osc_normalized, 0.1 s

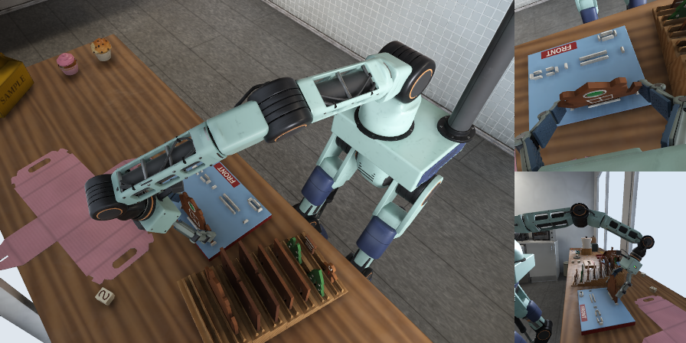R 527 -140 880, -57 0 -82, 1 100 0, 131. Base. Camera 727 341 1690, -40 -48 -78, -77 63 0

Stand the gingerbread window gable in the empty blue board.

[0.000, 0.000, 0.000, 0.000, 0.000, 0.000, -1.00, 0.000, 0.000, 0.000]
